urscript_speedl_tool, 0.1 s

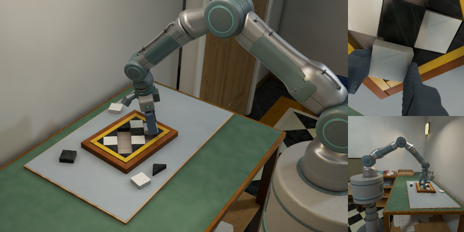R -21 908 1284, 20 97 15, -13 -12 98, 45. Base. Camera 972, 4 56 83, 100 -6 0

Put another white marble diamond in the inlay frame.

speedl(in_tool([0.005, 0.003, 0.032, 0.00, 0.00, 0.00]), a=5)
rq_move(130)
set_base([0.000, 0.000, 0.00])
